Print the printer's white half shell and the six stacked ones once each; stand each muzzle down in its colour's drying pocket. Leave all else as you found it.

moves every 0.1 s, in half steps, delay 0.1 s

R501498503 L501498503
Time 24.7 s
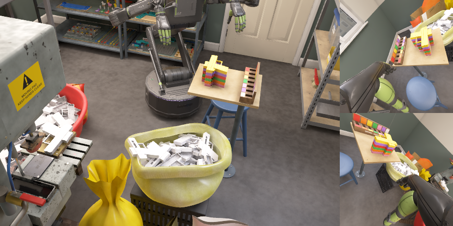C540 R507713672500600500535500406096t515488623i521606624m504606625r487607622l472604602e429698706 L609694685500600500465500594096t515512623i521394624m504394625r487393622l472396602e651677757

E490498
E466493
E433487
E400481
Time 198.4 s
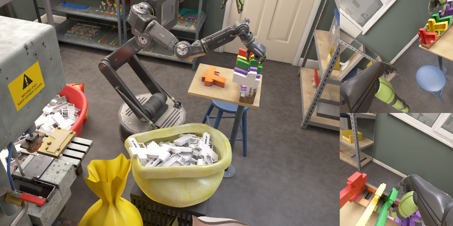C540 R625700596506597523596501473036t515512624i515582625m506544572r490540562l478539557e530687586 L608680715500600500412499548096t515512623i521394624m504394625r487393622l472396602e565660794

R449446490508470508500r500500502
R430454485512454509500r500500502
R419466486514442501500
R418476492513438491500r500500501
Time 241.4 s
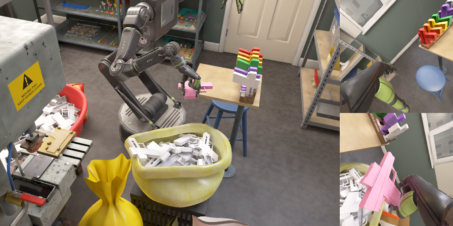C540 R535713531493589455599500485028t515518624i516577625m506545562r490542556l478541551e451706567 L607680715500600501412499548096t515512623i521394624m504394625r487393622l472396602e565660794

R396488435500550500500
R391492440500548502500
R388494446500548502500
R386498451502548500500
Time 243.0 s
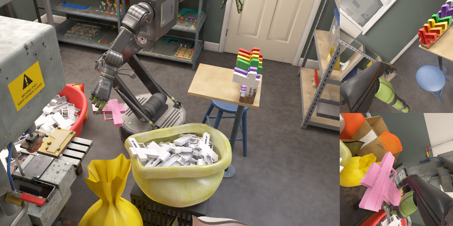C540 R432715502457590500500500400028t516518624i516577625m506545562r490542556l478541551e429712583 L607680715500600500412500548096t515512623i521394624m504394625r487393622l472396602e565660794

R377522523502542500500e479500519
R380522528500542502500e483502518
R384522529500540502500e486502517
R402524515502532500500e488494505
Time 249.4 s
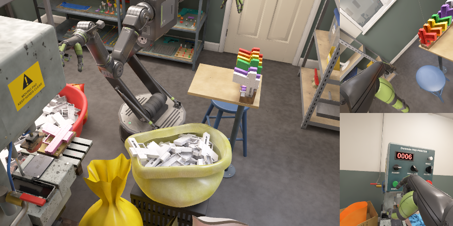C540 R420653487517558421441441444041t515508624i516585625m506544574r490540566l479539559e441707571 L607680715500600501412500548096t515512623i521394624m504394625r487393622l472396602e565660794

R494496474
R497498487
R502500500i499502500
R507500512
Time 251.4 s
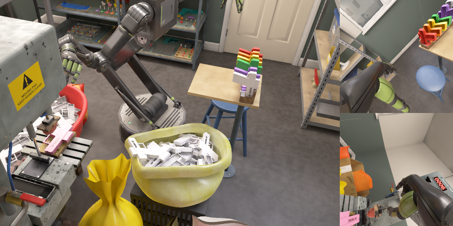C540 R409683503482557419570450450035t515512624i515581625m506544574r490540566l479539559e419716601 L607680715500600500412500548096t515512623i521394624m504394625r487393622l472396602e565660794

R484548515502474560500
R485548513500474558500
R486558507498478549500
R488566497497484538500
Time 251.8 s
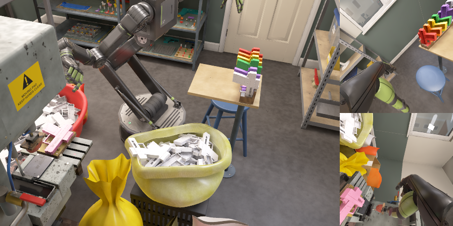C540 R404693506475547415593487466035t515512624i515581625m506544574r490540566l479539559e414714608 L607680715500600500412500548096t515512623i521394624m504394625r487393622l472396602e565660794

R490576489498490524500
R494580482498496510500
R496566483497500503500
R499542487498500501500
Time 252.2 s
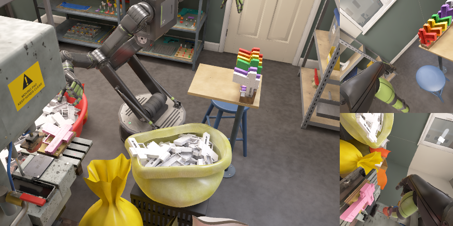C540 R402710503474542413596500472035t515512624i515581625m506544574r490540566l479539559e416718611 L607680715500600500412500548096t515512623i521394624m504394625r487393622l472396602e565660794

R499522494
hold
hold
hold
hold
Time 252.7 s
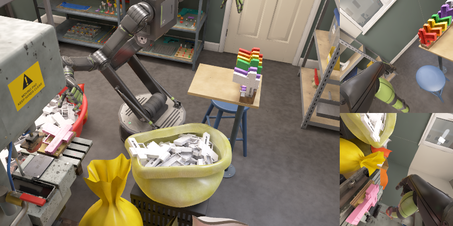C540 R402714502474541412596500472035t515512624i515581625m506544574r490540566l479539559e418720611 L607680715500600500412500548096t515512623i521394624m504394625r487393622l472396602e565660794

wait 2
R500510498496500501500
R499524494493500502500
R497544487487500503500
R497558481482500506500
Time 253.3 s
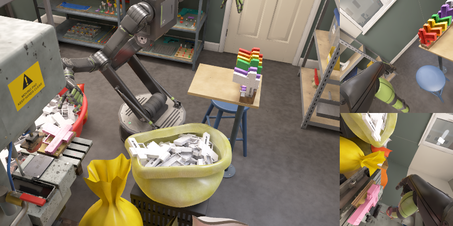C540 R402717502474539411596500472035t515512624i515581625m506544574r490540566l479539559e419721611 L607680715500600500412500548096t515512623i521394624m504394625r487393622l472396602e565660794

R497566481482500506500
R496560483486500505500
R496548484491500504500
R497534487
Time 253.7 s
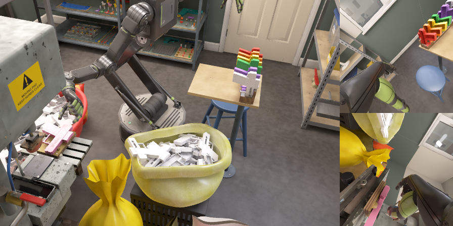C540 R401730498473527407596500472035t515512624i515581625m506544574r490540566l479539559e427726610 L607680715500600500412500548096t515512623i521394624m504394625r487393622l472396602e565660794

R500522492
R501512496500500500500
R500504498
hold
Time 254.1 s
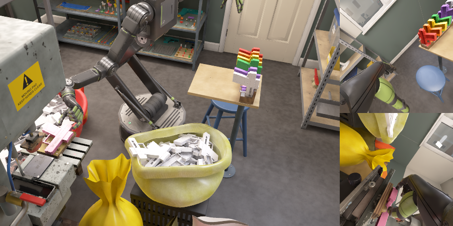C540 R400736496473524407596500472035t515512624i515581625m506544574r490540566l479539559e429726608 L607680715500600500412500548096t515512623i521394624m504394625r487393622l472396602e565660794

hold
Rt500505500i500495500
hold
Rt500505500i500495500
Rt500504500i500495500
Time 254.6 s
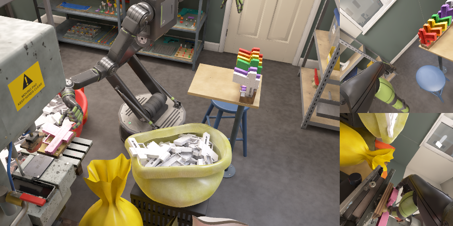C540 R400736495473524407596500472030t515516624i515577625m506544574r490540566l479539559e429726607 L607680715500600501412500548096t515512623i521394624m504394625r487393622l472396602e565660794

Rt500504500i500495500
Rt499500500i500499500
Rt501509499i501491499m500500499r500500499l500500499
Rt501519496i502483496m500500497r500500497l500500497
Rt502524494i503477494l501500497
R502494499m500500497r500500497
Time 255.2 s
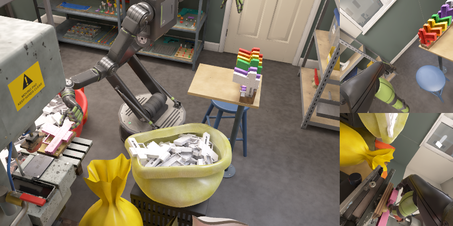C540 R400736495473524407596500472025t515519624i515574625m506544573r490540565l478539558e429726607 L607680715500600501412500548096t515512623i521394624m504394625r487393622l472396602e565660794

R502486499t502525494i503476493m500500497r500500497l501501498
R504470501m500500497l500500498
R503458505m500500497r500500497l500500498
R506448516m500500497l500500498e493500511
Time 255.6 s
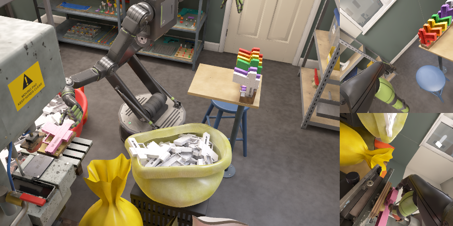C540 R400733495473525407596500472024t515520624i516573625m506544569r490540561l479540555e428726608 L607680715500600501412500548096t515512623i521394624m504394625r487393622l472396602e565660794

R509446523m500500497r500501497l500501498
R509456523
R506470516m500500497l500501498
R504486509m500501498r499501498
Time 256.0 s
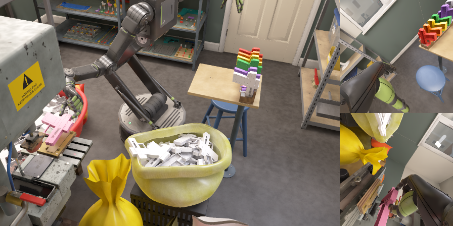C540 R401722500473525407596500472024t515520624i516573625m506544565r490541558l479541552e426726611 L607680715500600501412500548096t515512623i521394624m504394625r487393622l472396602e565660794

hold
hold
Rm500500499r500502499l500501500
hold
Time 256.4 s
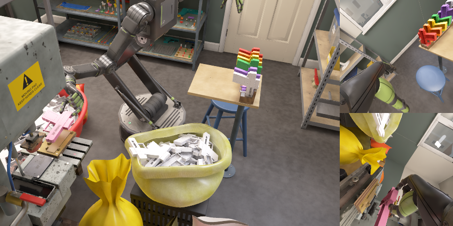C540 R401721501473525407596500472024t515520624i516573625m506545563r490542556l478541551e426726612 L607680715500600501412500548096t515512623i521394624m504394625r487393622l472396602e565660794

hold
R519492497502500499500
R543486494509500498500
R576476492515500498500
R603468492522500495500
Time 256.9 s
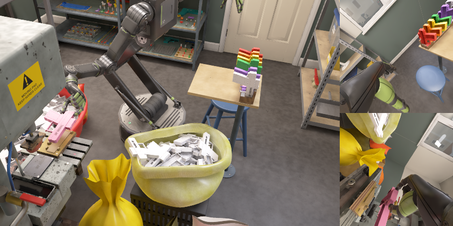C540 R406720500473527408596500472024t515520624i516573625m506545562r490543556l478542551e426726612 L607680715500600501412500548096t515512623i521394624m504394625r487393622l472396602e565660794

R619462492525500492500e501496478
R625460496527500492500e507492463
R628458501529500493500e508486452
R624462506529500493500e507482446
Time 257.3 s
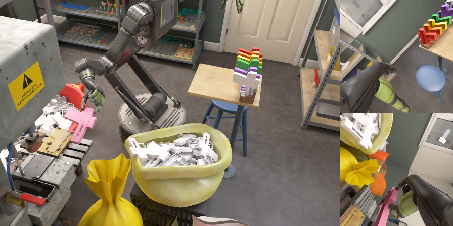C540 R430713499475545414596501472024t515520624i516573625m506545562r490543556l478542551e427725608 L607680715500600501412500548096t515512623i521394624m504394625r487393622l472396602e565660794

R621464509527502490500
R620462513527502490500t503525494
R621462519529500491500
R619464525531500491500
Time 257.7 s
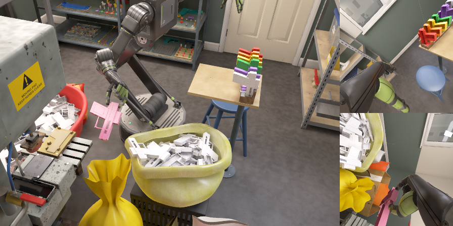C540 R457706501477563426596501471024t515520624i516573625m506545562r490543556l478542551e429720595 L607680715500600501412500548096t515512623i521394624m504394625r487393622l472396602e565660794

R620464530531500491500
R621464534531500489500
R618466537531500489500
R614468540531500489500
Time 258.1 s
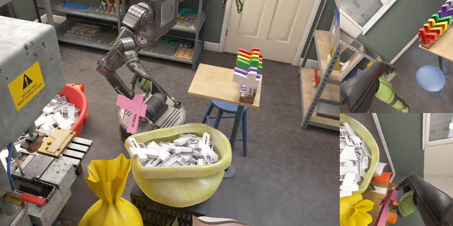C540 R483699508481579442596502471024t516520624i516573625m506545562r490543556l478542551e433710578 L607680715500600501412500548096t515512623i521394624m504394625r487393622l472396602e565660794

R610472546533502490500
R609472550533502490500e536432445
R607474551533500490500e537432451
R606476555532500487500e539434458
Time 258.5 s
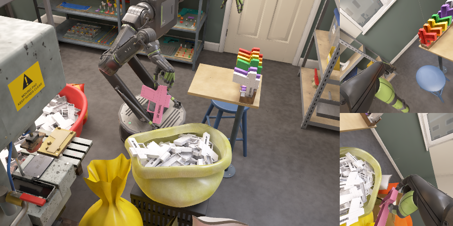C540 R508693519486592463596503471024t516520624i516573625m506545562r490543556l478542551e441695565 L607680715500600501412500548096t515512623i521394624m504394625r487393622l472396602e565660794

R599478557532500487500e547452466
R593480558532500487500e570480474
R596482563534500488500e593508482
R600482570536500486500
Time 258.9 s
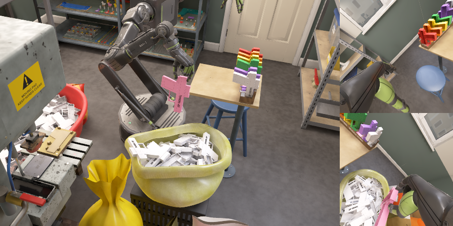C540 R529688532492599486596504471024t516520624i516573625m506545562r490543556l478542551e452684557 L607680715500600501412500548096t515512623i521394624m504394625r487393622l472396602e565660794

R600482578536500486500
R593484581534500488500e578508501
R588486586533500490500e569500503
R581488590533502490500
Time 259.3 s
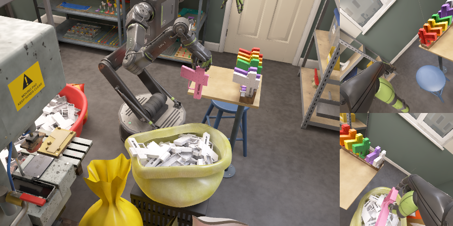C540 R551685549500599513596504472024t516520624i516573625m506545562r490543556l478542551e472687556 L607680715500600501412499548096t515512623i521394624m504394625r487393622l472396602e565660794

R574492592531502489500
R567494597525500492500
R556500600514500495500
R547504600
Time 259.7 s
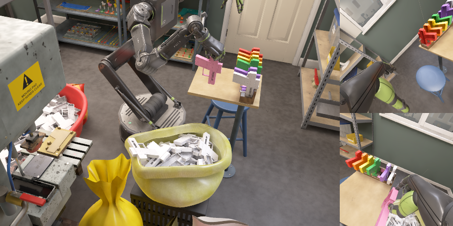C540 R568683571506594535596504472024t516520624i516573625m506545562r490543556l478542551e487690559 L607680715500600501412499548096t515512623i521394624m504394625r487393622l472396602e565660794

R551506587498500500500
R558506566
R572508532498500500500
R587508497
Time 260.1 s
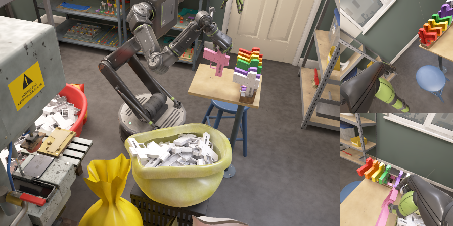C540 R580685589506593535596504472024t516520624i516573625m506545562r490543556l478542551e500692564 L607680715500600501412499548096t515512623i521394624m504394625r487393622l472396602e565660794

R598508477
R598508471
R592510471
R585512473
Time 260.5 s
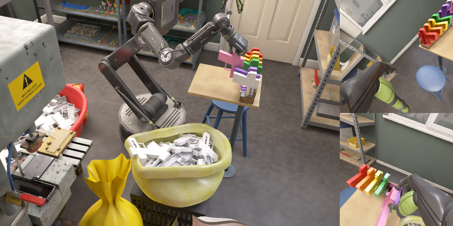C540 R600687587506593535596505472024t516520624i516573625m506545562r490543556l478542551e514687570 L608680715500600501412499548096t515512623i521394624m504394625r487393622l472396602e565660794

R572516476
R559516479
R543514484
R528508488
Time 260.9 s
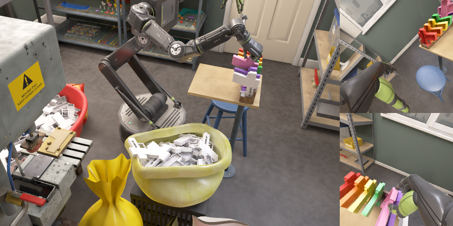C540 R617691583506594535596505472024t516520624i516573625m506545562r490543556l478542551e524681577 L608680715500600500412499548096t515512623i521394624m504394625r487393622l472396602e565660794

R513502491
R501500496
hold
hold
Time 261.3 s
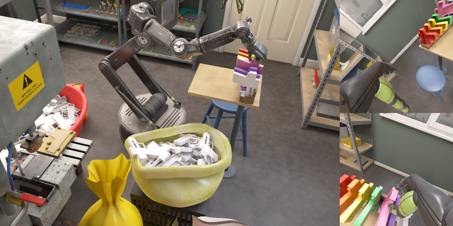C540 R621692582506594535596504472024t516520624i516573625m506545562r490543556l478542551e527680579 L608680715500600500412499548096t515512623i521394624m504394625r487393622l472396602e565660794

hold
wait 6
R494498499
R492498498
hold
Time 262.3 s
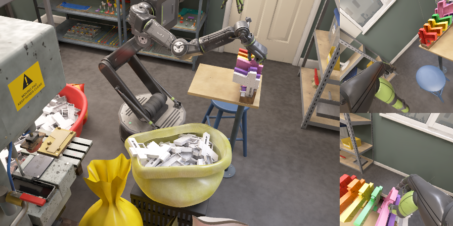C540 R621692582506594535596504472024t516520624i516573625m506545562r490543556l478542551e526680579 L608680715500600500412499548096t515512623i521394624m504394625r487393622l472396602e565660794

hold
hold
R500498498
R502502499500498498500
R502506499
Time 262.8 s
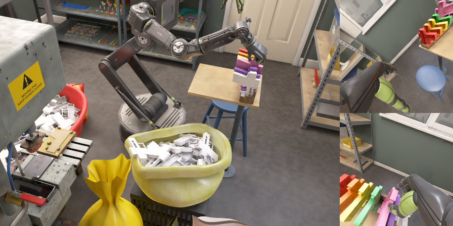C540 R621692581507594535596504472024t516520624i516573625m506545562r490543556l478542551e526680578 L608680715500600500412499548096t515512623i521394624m504394625r487393622l472396602e565660794

R500508498502498499500
R500506498
R501504496
R499502496
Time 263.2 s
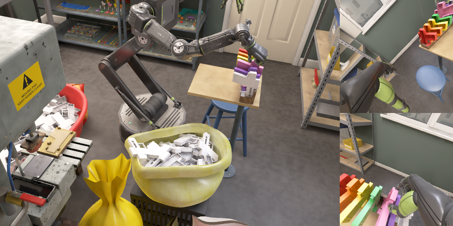C540 R622694581507593536596503473024t516520624i516573625m506545562r490543556l478542551e526681579 L608680715500600500412499548096t515512623i521394624m504394625r487393622l472396602e565660794

R497500495
R495500495
R495502495
R495502495
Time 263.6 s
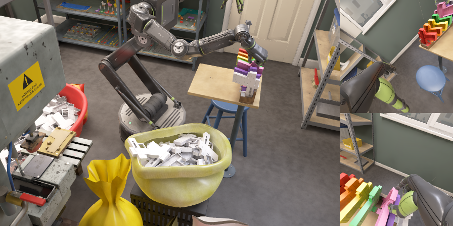C540 R622695580507593536596503473024t516520624i516573625m506545562r490543556l478542551e526681579 L608680715500600500412499548096t515512623i521394624m504394625r487393622l472396602e565660794

R495500495
R495500495
R495500495
R497502497
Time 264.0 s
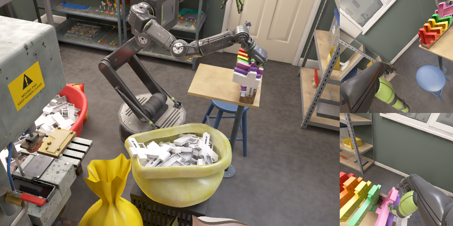C540 R622696579507593536596503473024t516520624i516573625m506545562r490543556l478542551e526681578 L608680715500600500412499548096t515512623i521394624m504394625r487393622l472396602e565660794

R498502501
R499504504
R499502506498500501500
R500502510495500503500
